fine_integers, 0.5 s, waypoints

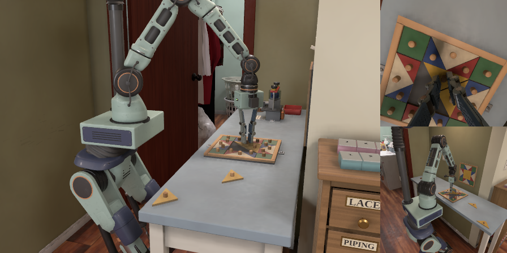R 446 156 37, 0 0 -100, 80 60 0, 16. Base. Camera 668 -1214 461, -30 92 -27, 95 31 0
44639,15630,3719,-14126,-28057,5,1649,0,0,0

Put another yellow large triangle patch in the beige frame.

44640,15631,4821,-14127,-28056,11,2766,4,2,0
